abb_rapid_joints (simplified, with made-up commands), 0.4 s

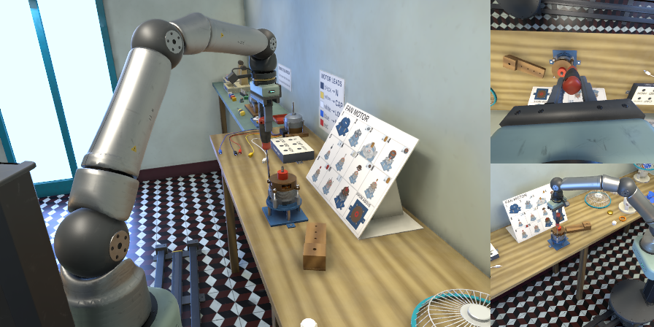R joints 6 37 -18 66 11 78 35, 630 -172 278, 0 0 -100, 85 53 0, 31. Torso joints 508. Base. Camera -439 -409 610, 89 25 -38, 25 -97 -7
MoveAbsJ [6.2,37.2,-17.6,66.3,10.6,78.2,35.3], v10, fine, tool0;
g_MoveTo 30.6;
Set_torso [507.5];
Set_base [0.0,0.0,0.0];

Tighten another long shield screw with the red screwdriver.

MoveAbsJ [1.3,38.7,-27.0,65.9,16.8,79.1,79.3], v100, fine, tool0;
g_MoveTo 21.6;
